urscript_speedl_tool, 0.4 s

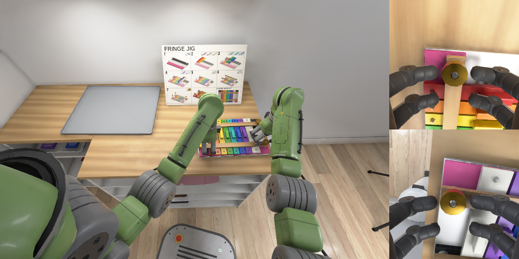R 312 638 410, 0 100 0, -97 0 -23, 35, tips 18 -25 131, 18 26 131, -18 25 130, -18 -25 130. L 51 638 378, 0 100 0, -11 0 99, 34, tips 18 25 131, 18 -25 130, -18 -26 130, -18 25 130. Base. Camera 672, 0 81 59, 100 0 0

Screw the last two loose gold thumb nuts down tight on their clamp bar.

speedl(in_tool([0.015, 0.033, 0.001, 0.00, 0.00, -2.13]), a=5) # right
rq_move(185) # right
set_thumb([0.000, 0.000, 0.000]) # right
set_index([0.000, 0.000, 0.000]) # right
set_middle([0.000, 0.000, 0.000]) # right
set_ring([0.000, 0.000, 0.000]) # right
speedl(in_tool([0.000, 0.000, 0.000, 0.00, 0.00, 0.00]), a=5) # left
rq_move(186) # left
set_thumb([0.000, 0.000, 0.000]) # left
set_index([0.000, 0.000, 0.000]) # left
set_middle([0.000, 0.000, 0.000]) # left
set_ring([0.000, 0.000, 0.000]) # left
set_base([0.000, 0.000, 0.000])
